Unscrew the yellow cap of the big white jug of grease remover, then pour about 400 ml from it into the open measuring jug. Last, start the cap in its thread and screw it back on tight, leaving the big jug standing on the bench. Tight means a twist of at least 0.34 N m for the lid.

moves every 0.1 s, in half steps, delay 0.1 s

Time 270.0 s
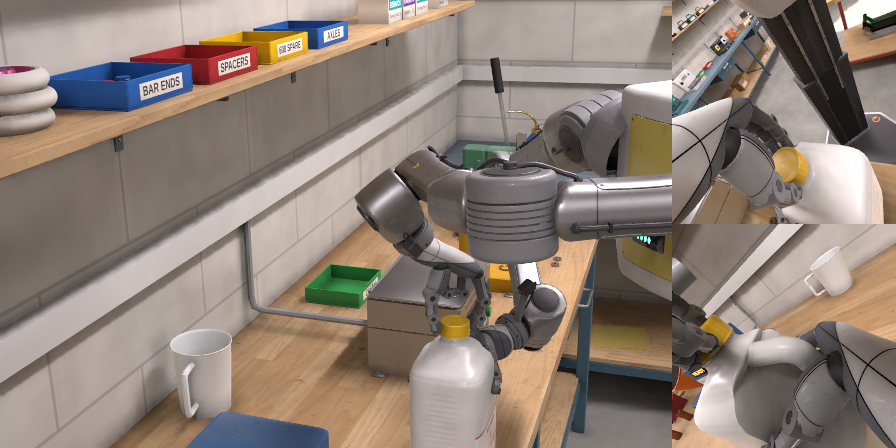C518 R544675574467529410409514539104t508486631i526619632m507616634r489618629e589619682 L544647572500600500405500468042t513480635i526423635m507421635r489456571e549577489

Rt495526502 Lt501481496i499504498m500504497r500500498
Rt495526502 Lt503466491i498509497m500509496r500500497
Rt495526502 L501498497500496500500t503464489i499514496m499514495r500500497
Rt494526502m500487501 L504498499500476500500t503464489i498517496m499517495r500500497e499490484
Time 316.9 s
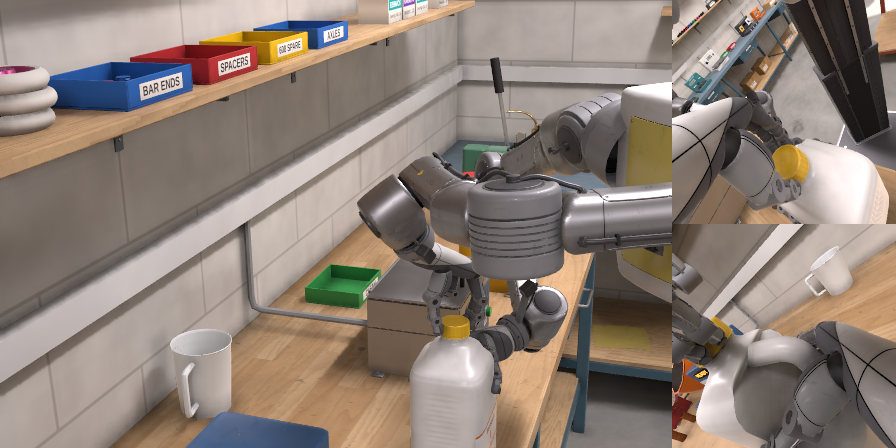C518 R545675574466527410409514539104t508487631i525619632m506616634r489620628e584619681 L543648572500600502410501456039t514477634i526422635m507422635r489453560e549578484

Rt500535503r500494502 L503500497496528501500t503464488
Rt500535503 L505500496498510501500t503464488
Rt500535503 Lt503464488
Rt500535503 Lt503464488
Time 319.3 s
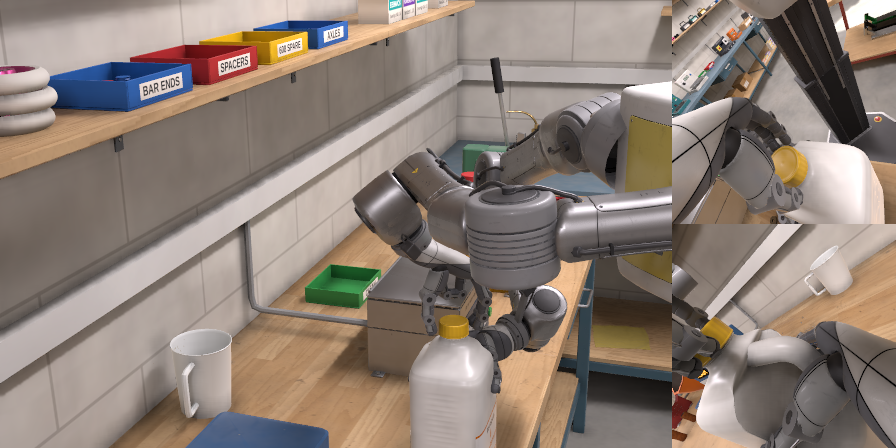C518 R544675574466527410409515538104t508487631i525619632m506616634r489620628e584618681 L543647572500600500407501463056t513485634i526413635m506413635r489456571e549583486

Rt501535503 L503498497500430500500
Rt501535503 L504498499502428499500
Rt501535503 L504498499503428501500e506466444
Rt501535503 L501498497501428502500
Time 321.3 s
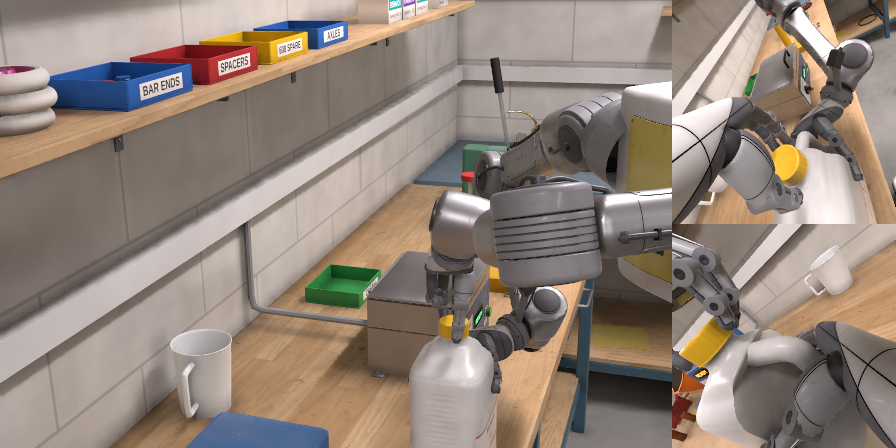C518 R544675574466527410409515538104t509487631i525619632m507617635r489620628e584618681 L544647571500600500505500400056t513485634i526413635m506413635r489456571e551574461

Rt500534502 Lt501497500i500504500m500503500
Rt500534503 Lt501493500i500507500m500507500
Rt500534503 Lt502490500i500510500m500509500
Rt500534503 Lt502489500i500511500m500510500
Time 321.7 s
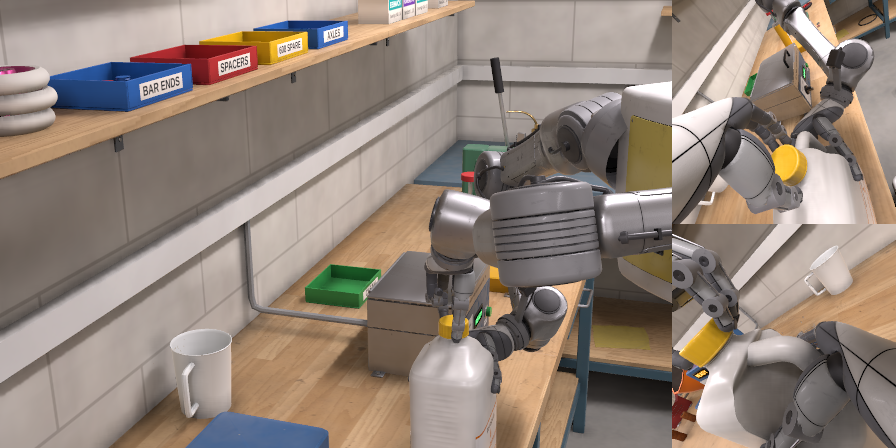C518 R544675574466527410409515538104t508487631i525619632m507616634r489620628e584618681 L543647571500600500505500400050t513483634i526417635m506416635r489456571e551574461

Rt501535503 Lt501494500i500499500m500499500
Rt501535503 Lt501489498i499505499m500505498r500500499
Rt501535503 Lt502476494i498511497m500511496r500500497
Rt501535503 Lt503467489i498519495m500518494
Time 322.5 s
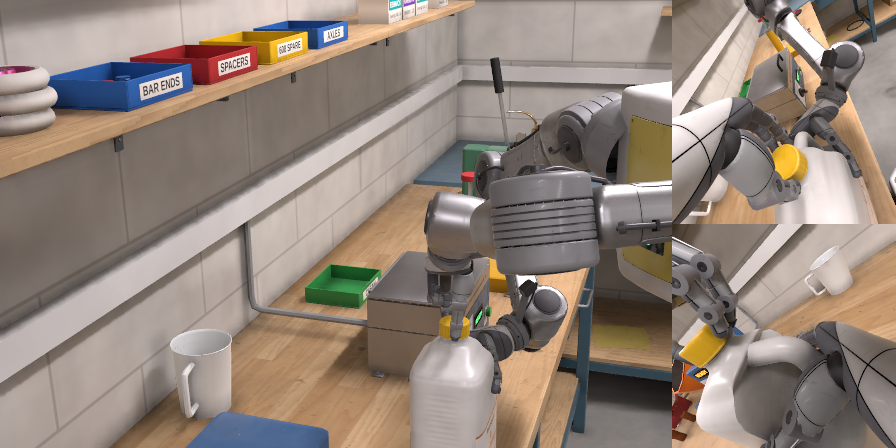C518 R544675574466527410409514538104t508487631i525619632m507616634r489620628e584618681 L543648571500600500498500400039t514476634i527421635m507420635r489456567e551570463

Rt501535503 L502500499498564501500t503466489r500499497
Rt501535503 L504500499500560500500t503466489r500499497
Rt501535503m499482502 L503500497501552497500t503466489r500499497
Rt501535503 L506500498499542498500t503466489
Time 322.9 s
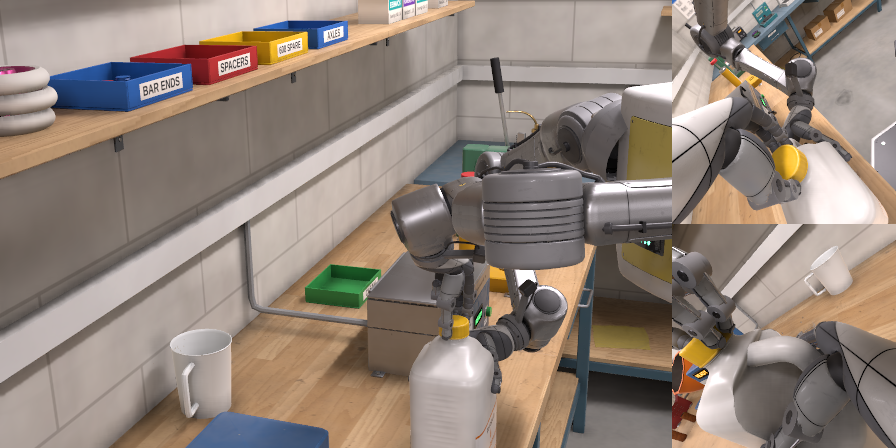C518 R544675574466527410409514539104t508487631i525619632m507616634r489620628e584619681 L543648572499600501452500412039t514477634i526421635m507421635r489455563e550573469

Rt501535503 L506500498498536501500t503466489r500499498
Rt501535503 L506500500498536501500t503466489r500499499
Rt501535503 L504500499500536500500t503466489m500517495
Rt501535503 L504500499500536500500t503465489e497512539
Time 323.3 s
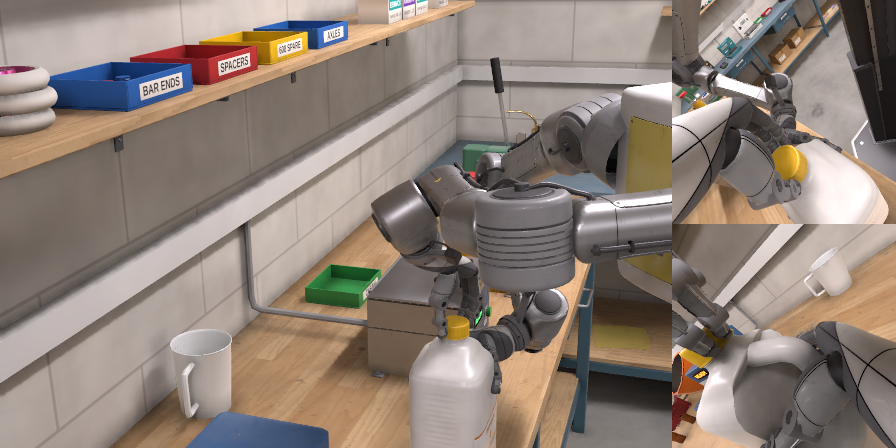C518 R544675574465527410409514539104t508487631i525619632m507616635r489620628e584619681 L543648572500600501429500429039t514477634i525421635m506422635r489454560e549579475

Rt501535503r500494502 L506500498500530500500t503466489
Rt501535503 Lt503466489
Rt501535503 Lt502465489
Rt501535503 Lt502465489i499519496
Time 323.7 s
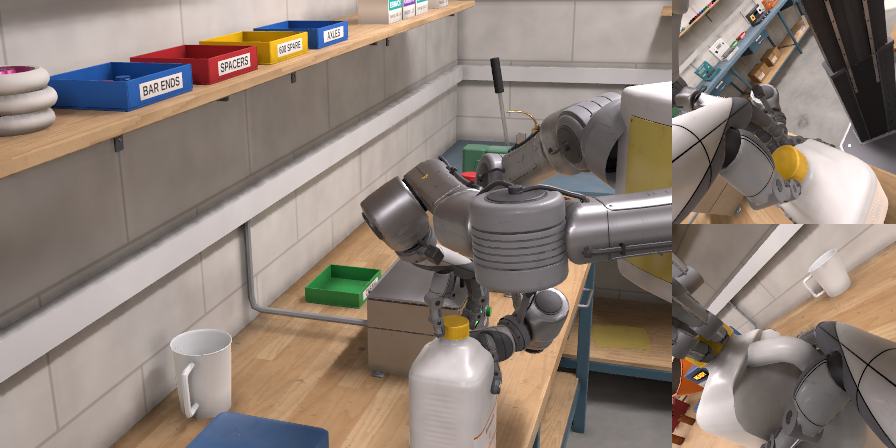C518 R544675574464527410409514540104t508487631i525619632m507616635r490620628e585619681 L543648572500600501418501443039t514477634i524421635m506422635r489454560e549581479

Rt501535503 Lt502465489
Rt501535503 L504500499498506501500t502466488
Rt501535503 L504500499498512501500t502466488
Rt501535503 L504500499500514500500t502466488i499519495
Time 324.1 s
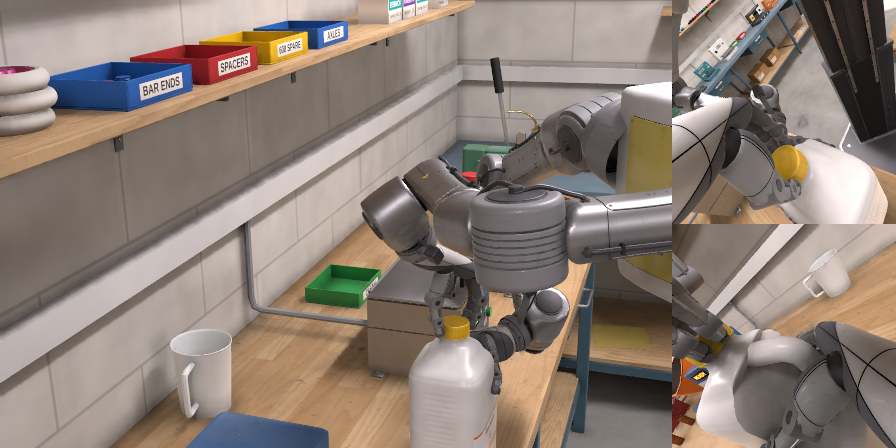C518 R544675574464527411409514540104t508487631i525619632m507616635r490620628e585619681 L543648572500600501418501443039t514477634i525421636m506422635r489454560e549581480

Rt501535503 Lt502466488
Rt501535503 Lt501466489
Rt501535503 Lt501466489
Rt501535503 Lt501466489
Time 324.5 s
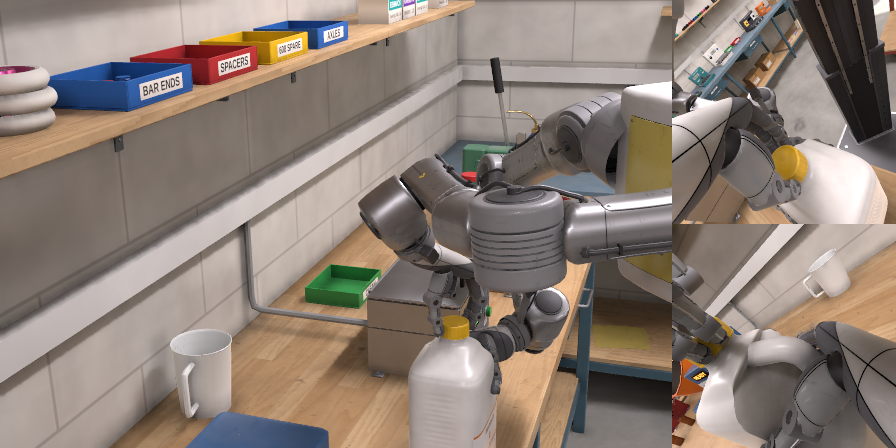C518 R544675574464527411410514540104t508487631i525619632m507616635r490620628e585619681 L543648572500600501415501447039t514477634i525421635m506422635r489454560e549581481

R502500499500496500500t500517503i499485505m500491501r500497501 Lt500482496i500510498m500508498
Rt500499500i500500501m500500501r500500501 Lt500499500i500500501m500501500
Rm500501500r500501500 Lt500501500i500499500m500499500
Rt500500499i500498500m500500499r500500499
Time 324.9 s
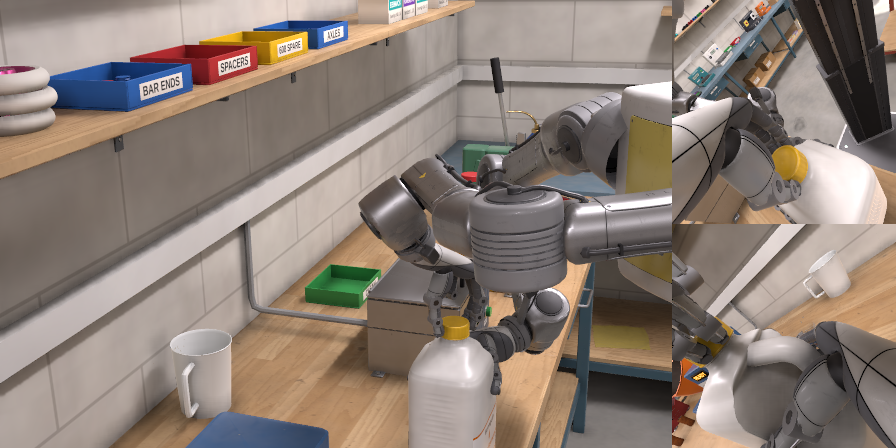C518 R544675574464527411409513540104t508486631i525622631m507617634r490621628e585620681 L543648572500600501415501447041t514478634i525421636m505422635r489454560e549581481

Rt500502500i500500499m500501499r500501499 Lt500500499i500499500m500499500
Rt500502500i500502499m500502499r500502499 Li500499500m500499500
Rt500498498i499502497m500505497r500505497 Lt499505500i500496500m500495500
Rt499493497i498501496m500508494r499507494 Lt499508500i500492499m501490500r500502505
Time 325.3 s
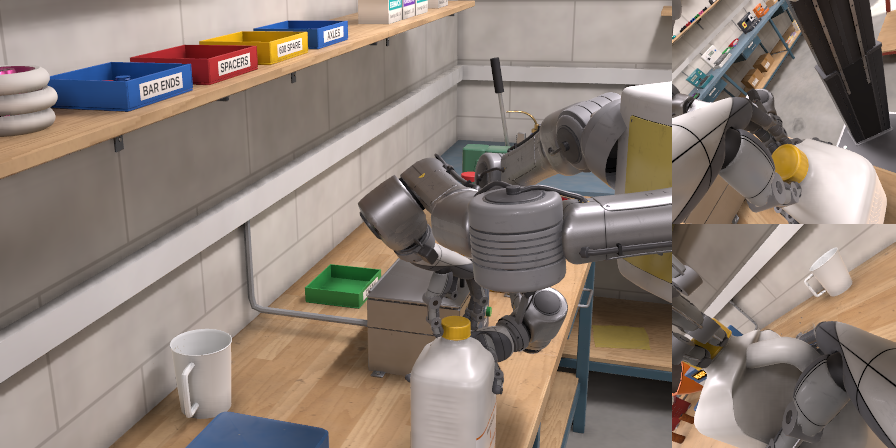C518 R544675574465527410409514539104t508482629i526624630m507619634r490622627e584619681 L543648572500600501414501448044t514479633i525418636m505420635r489454560e549582481

Rt498487495i499507492m500510492r499509492 Lt498510501i500489500m501488500r500503507
Rt499488494i500509492m500510492r499509492 Lt499508500i500492500m501492500r500503507
Rt499491492i500509493m499509492r500508493 Li500497500m501497500r500501506
Rt500498495i500505497r500505496 Lr500500504
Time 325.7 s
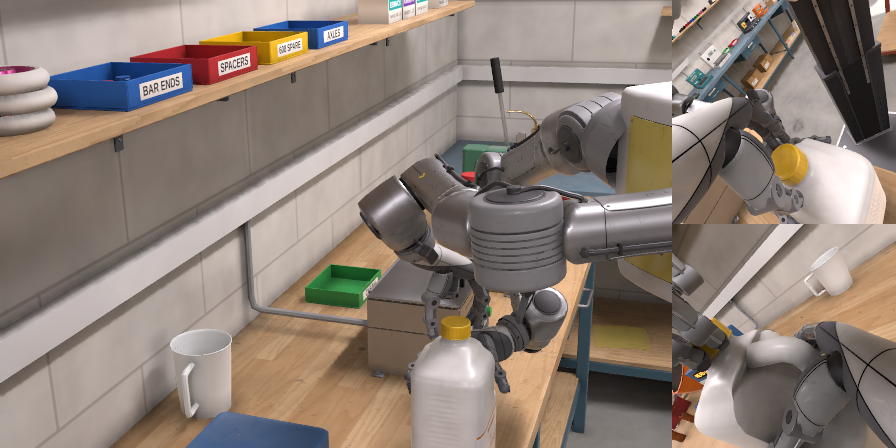C518 R544675574466527410409514539104t506470624i525630623m507629625r489632619e584619681 L543648572500600501414501448065t512489634i525407636m506408635r489457567e549582481

Rt500500498i500502499r500501499
Rr500499501 Lr500500501
R507496508t500501501 L504486499500498500500r500500501
R512490526m500499500 L503466497500496500500
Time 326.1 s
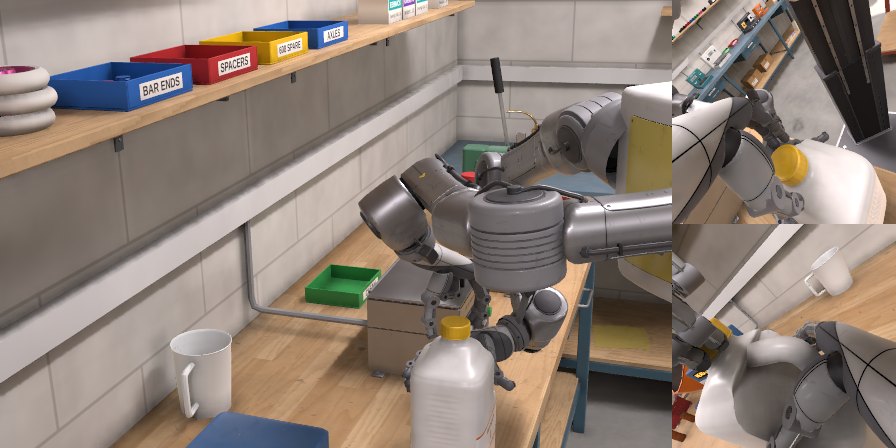C518 R545675574466527410409514539104t506467619i525634620m506635620r489636615e584619681 L544648572500600501414501448067t512491633i525408635m507407635r489457571e549582481

R521482548t500501500 L512448490504494507500e500466473
R530476570 L528436477511492515500e504452438
R536470581 L544438466519494521500e509454415
R536460581 L550450457522498525500e516466411
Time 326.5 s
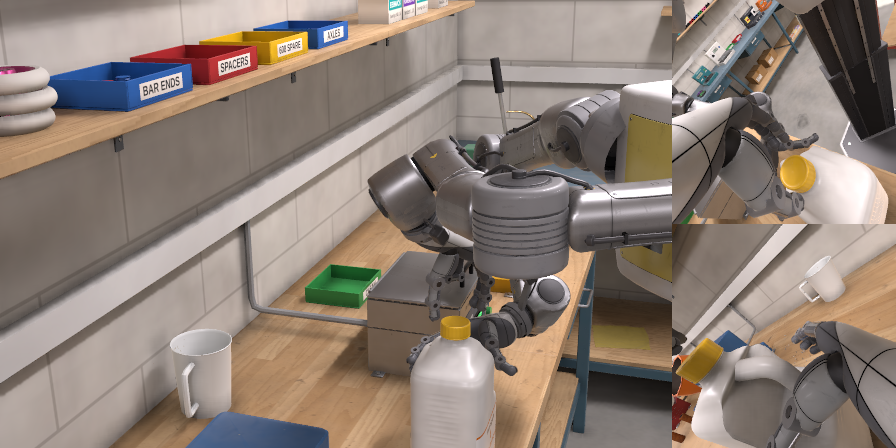C518 R548672584466527410409514539104t506468620i525634620m506634620r489635616e584607685 L545638570495600504417498445067t512491633i525408635m507407635r489457571e549574474

R530454570 L546460459522500525500e521474414
R523454556 L540470467519500521500e520482431
R516460543 L532478475515500516500e518490449
R512468532 L526484482512502511500e514496464
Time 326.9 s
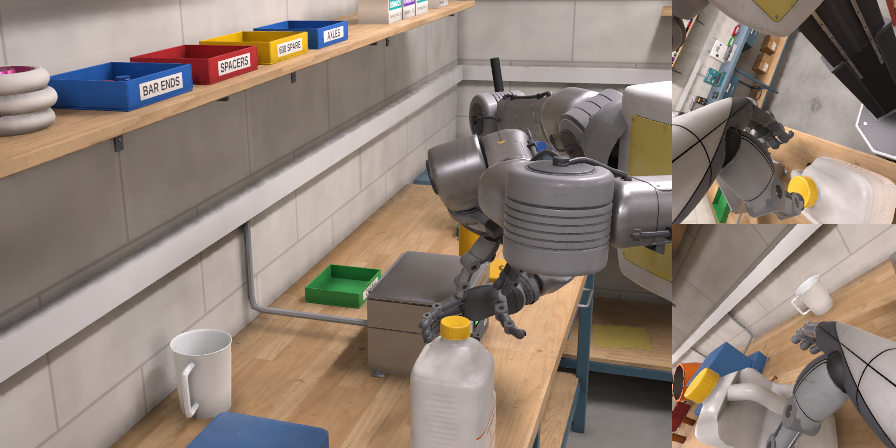C518 R554663599466527410409514539104t507469620i525634620m506634620r489635616e582588689 L554629562477595519418492443067t512491633i525408635m507407635r489457571e553567455

R508480519 L515490489506502506500
R506490505 L508494493
R504496499
hold
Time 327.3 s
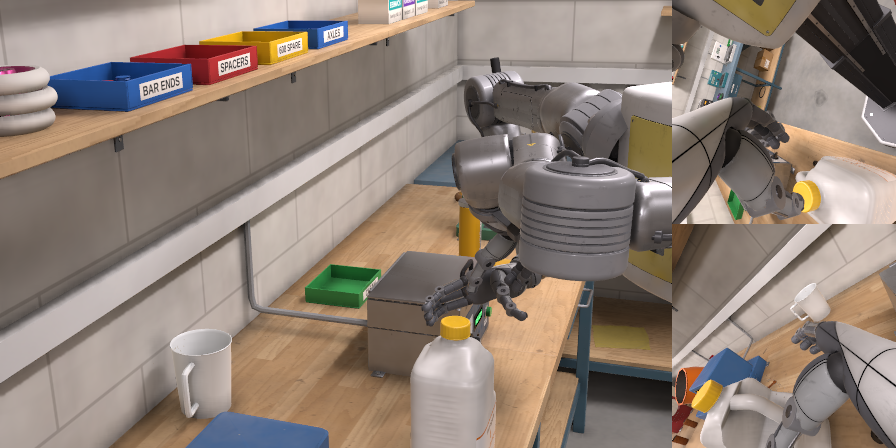C518 R556658604466527410409514539104t507469620i525634620m506634620r489635616e580580689 L557627560471593525418490443067t512491633i525408635m507407635r489457571e556566449

hold
hold
hold
R500500500
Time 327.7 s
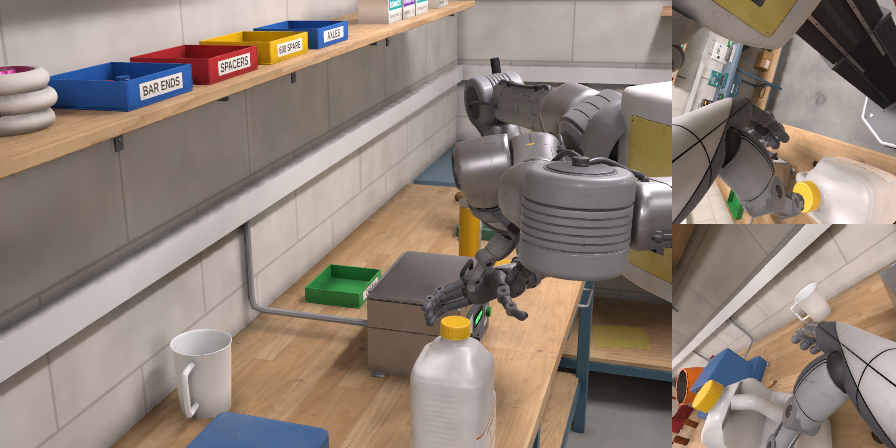C518 R556658604466527410409514539104t507469620i525634620m506634620r489635616e580581689 L557627560472593525418490443067t512491633i525408635m507407635r489457571e556566449

hold
hold
hold
hold
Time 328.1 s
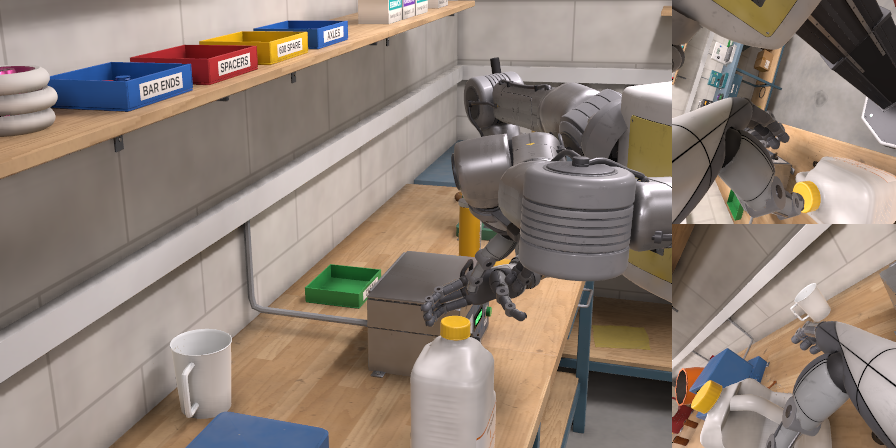C518 R555659604466527410409514539104t507469620i525634620m506634620r489635616e580581689 L557627560472593525418490443067t512491633i525408635m507407635r489457571e556566449

hold
hold
hold
hold
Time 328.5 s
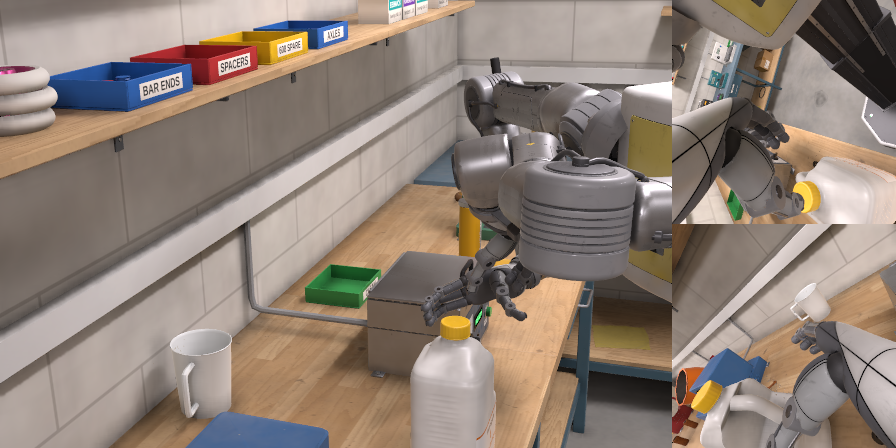C518 R555659604466527410409514539104t507469620i525634620m506634620r489635616e580581689 L557627560472593525418490443067t512491633i525408635m507407635r489457571e556566449

hold
hold
hold
hold
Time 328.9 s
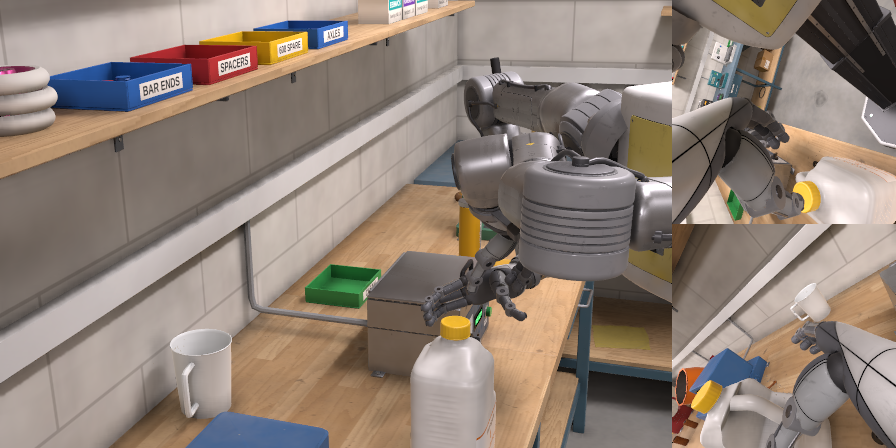C518 R555659604466527410409514539104t507469620i525634620m506634620r489635616e580581689 L557627560472593525418490443067t512491633i525408635m507407635r489457571e556566449

hold
hold
hold
hold
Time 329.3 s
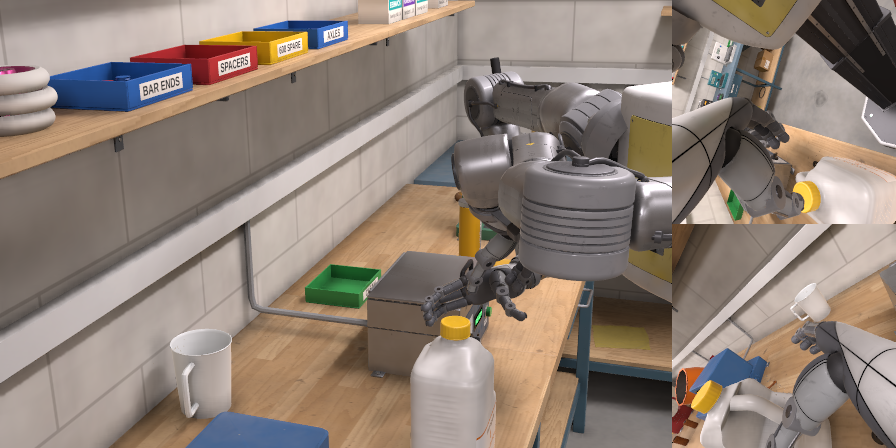C518 R555659604466527410409514539104t507469620i525634620m506634620r489635616e580581689 L557627560472593525418490443067t512491633i525408635m507407635r489457571e556566449

done
